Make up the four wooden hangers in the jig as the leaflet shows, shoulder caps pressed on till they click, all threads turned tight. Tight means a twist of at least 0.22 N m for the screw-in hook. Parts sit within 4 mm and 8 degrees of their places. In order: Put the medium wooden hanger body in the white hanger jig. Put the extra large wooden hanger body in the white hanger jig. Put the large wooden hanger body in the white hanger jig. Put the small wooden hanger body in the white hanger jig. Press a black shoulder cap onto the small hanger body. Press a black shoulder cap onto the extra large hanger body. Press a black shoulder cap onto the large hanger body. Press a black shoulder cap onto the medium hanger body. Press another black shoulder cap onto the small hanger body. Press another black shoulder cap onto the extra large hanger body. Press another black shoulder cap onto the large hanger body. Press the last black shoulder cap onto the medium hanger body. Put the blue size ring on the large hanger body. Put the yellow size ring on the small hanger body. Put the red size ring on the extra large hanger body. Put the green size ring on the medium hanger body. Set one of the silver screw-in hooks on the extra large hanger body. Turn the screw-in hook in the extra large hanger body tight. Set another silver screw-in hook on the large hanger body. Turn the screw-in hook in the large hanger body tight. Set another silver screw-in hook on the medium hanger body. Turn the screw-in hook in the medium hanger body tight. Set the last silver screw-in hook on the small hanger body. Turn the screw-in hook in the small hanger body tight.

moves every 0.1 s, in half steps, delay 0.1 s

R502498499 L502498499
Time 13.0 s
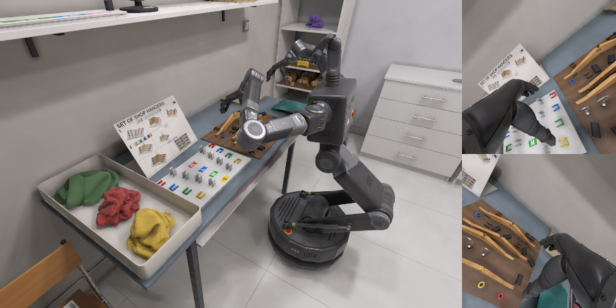C534 R564624624500600500415500553096t515488623i521606624m504606625r487607622l472604602e638598667 L499635538500600500585500448096t515512623i521394624m504394625r487393622l472396602e513619453

R503490498e493502500 L503490498
R506474498501500502500e484508501 L504474499501500502500e500500510
R506458498e480502499 L506456498e499494516
R503448498e476494497 L504448499e498490521
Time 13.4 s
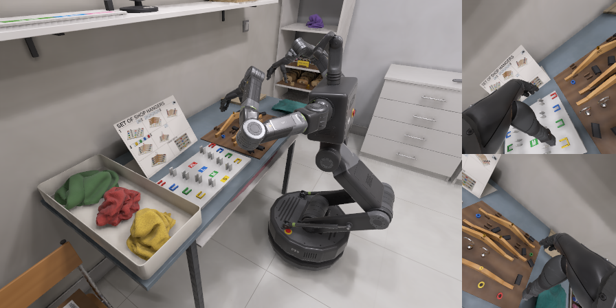C534 R565620624500600500415500553096t515488623i521606624m504606625r487607622l472604602e636599667 L500632538500600501585501447096t515512623i521394624m504394625r487393622l472396602e513618454

R502448499e477492494 L502446499e498484521
R500456500e484488494 L500456500e503482515
R501466502e488488494 L500464500e505480511
R501472502e488494494 L500472500e505486511
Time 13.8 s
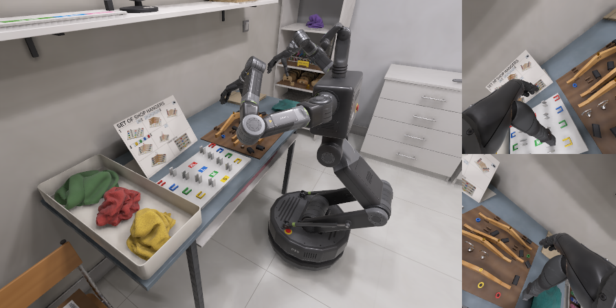C534 R565611624500600500415500553096t515488623i521606624m504606625r487607622l472604602e632597666 L500622538500600501585501447096t515512623i521394624m504394625r487393622l472396602e513615458

R500486500499500498500e487506495 L501486502499500498500e505498511
R500496500e489512498 Le503506508
R500500500
hold
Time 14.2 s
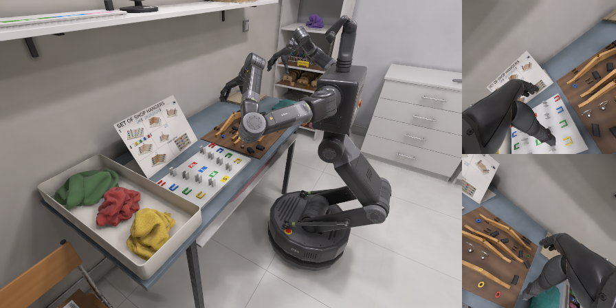C534 R564609624501600500415501552096t515488623i521606624m504606625r487607622l472604602e630597665 L500620538501600500585500448096t515512623i521394624m504394625r487393622l472396602e514614459

hold
L502496499
B500501501
B500508505
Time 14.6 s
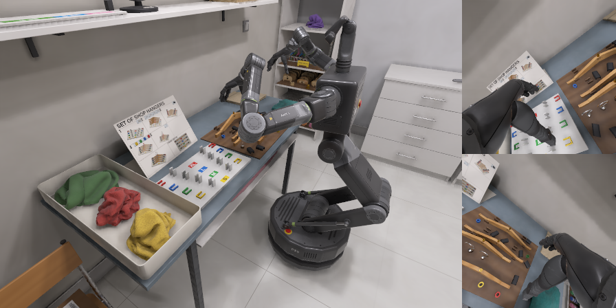C534 R564608624501600500415501552096t515488623i521606624m504606625r487607622l472604602e629597665 L499620538501600500585500448096t515512623i521394624m504394625r487393622l472396602e514614460

B501517511
B501527518
B500537524
B500546530
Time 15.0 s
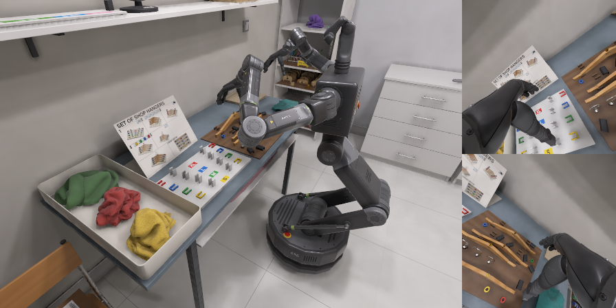C534 R556609615500600499413501549096t515488623i521606624m504606625r487607622l472604602e621597659 L495620526500600500587500451096t515512623i521394624m504394625r487393622l472396602e513614450

B500552534
B500557537
B500560540
B500561541
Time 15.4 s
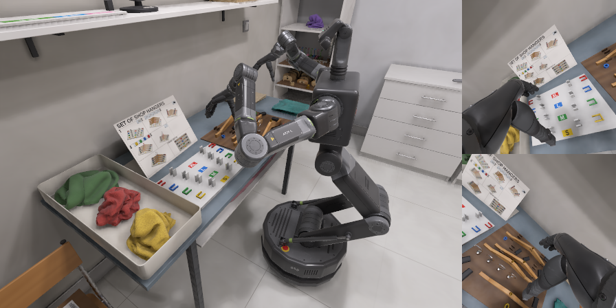C534 R536608586501600500408501539096t515488623i521606624m504606625r487607622l472604602e597597639 L484620492500600500592500461096t515512623i521394624m504394625r487393622l472396602e510614420

B500562541
B500561540
B500557537
B501553534
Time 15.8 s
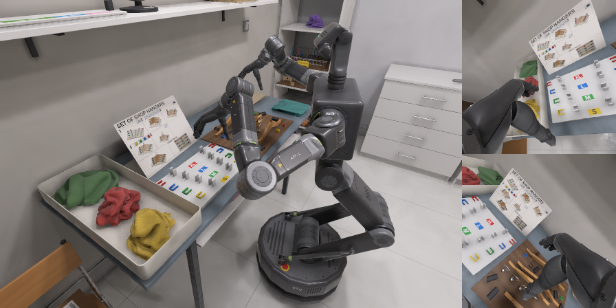C534 R516608550501600500404501528096t515488623i521606624m504606625r487607622l472604602e571597611 L477620451500600500596500473096t515512623i521394624m504394625r487393622l472396602e512614383

B501546530
B500537525
B500530520
B501520513
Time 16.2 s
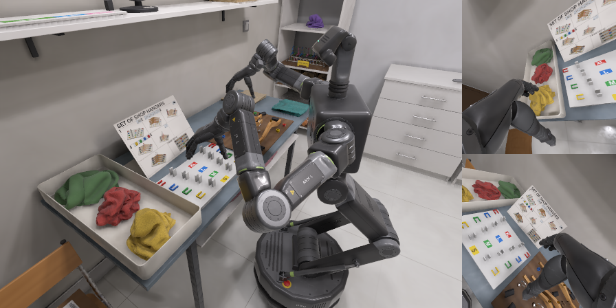C534 R505608524501600500402501519096t515488623i521606624m504606625r487607622l472604602e553597588 L475620421501600501598500481096t515512623i521394624m504394625r487393622l472396602e515614356

B501509506
hold
hold
hold
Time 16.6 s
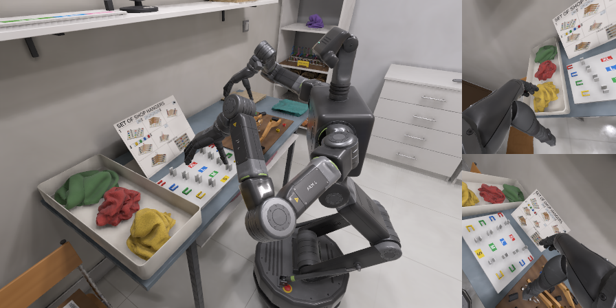C534 R503608520501600500402501517096t515488623i521606624m504606625r487607622l472604602e549597582 L475620417500600500598500483096t515512623i521394624m504394625r487393622l472396602e517614349

hold
hold
hold
hold
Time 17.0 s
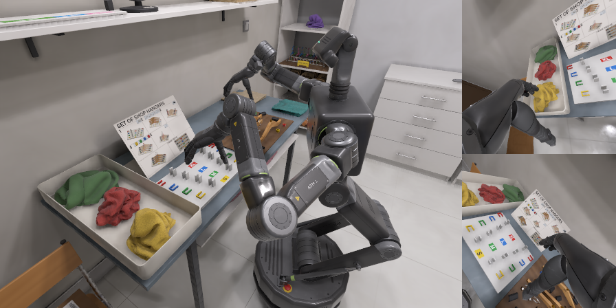C534 R503608520501600500402501517096t515488623i521606624m504606625r487607622l472604602e549597582 L475620416500600500598500483096t515512623i521394624m504394625r487393622l472396602e517614349

hold
hold
Rr500497501
Ri501500500m501500500r500476499l501488505
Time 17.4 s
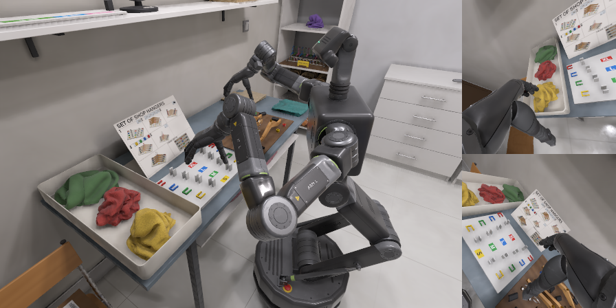C534 R503608520501600500402501517096t515488623i521606624m504606625r487607622l472604602e549597582 L475620417500600500598500483096t515512623i521394624m504394625r487393622l472396602e517614349

Ri502500500m502500500r501442481l504457504
Ri502500500r502441455l507438480
Rr503463450l506451456
Rr501490469l503479457
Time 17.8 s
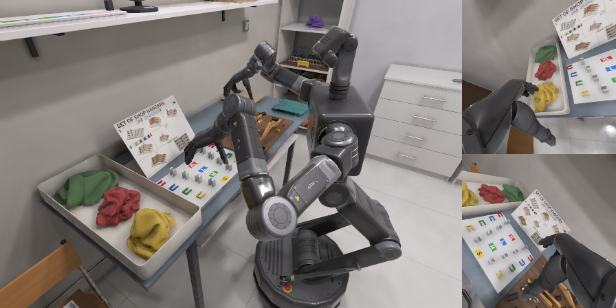C534 R503608520501600500402501517096t515488623i523605624m506606625r489543590l477547595e549597582 L475620417500600500598500483096t515512623i521394624m504394625r487393622l472396602e517614349

Rr501499490l500498479
Rr500500498l500500495
R503492501t500503501i500493501m500496500r500501495l500501496 L506500488
R503476501t500509501i500488501m500491500e504476499 L519506458e551482450
